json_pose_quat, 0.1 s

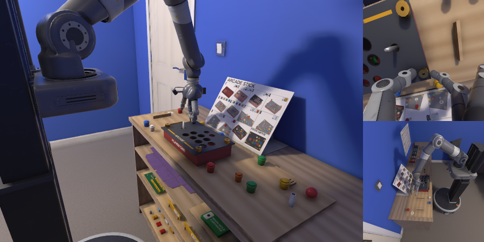R 587 160 95, 0 0 -100, 36 93 0, 34, tips 0 -30 176, 30 125 157, 0 27 178, -30 124 157. Base. Camera -5 -688 477, 49 79 -36, 85 -53 1
{"arm": {"position": [0.587, 0.160, 0.095], "rotation": [0.000, -0.185, -0.983, 0.002], "gripper": 0.034, "thumb": [0.000, -0.030, 0.176], "index": [0.030, 0.125, 0.157], "middle": [0.000, 0.027, 0.178], "ring": [-0.030, 0.124, 0.157]}, "base": [0.000, 0.000, 0.000]}

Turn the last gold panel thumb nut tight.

{"arm": {"position": [0.588, 0.160, 0.094], "rotation": [0.002, 0.046, -0.999, -0.001], "gripper": 0.029, "thumb": [0.000, -0.026, 0.176], "index": [0.030, 0.124, 0.157], "middle": [0.000, 0.024, 0.178]}}
